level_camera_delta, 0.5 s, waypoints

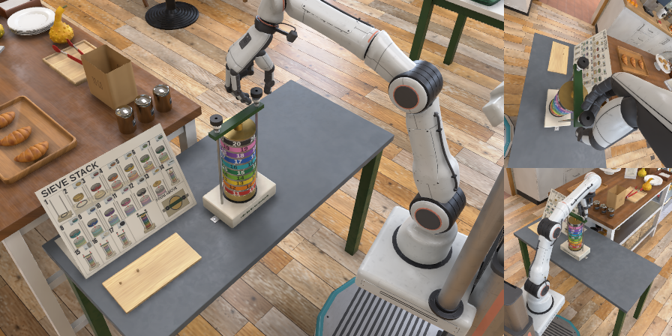R 10 896 1174, 24 97 6, -94 25 -26, 42, tips 21 35 177, 34 98 178, 9 98 178, -14 56 93, -30 55 84. Base. Camera 1303, 0 72 70, 100 0 0

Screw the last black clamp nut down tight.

R468501473501500495501t500500500i500501500m500500500r500500501l500500501 B500500500
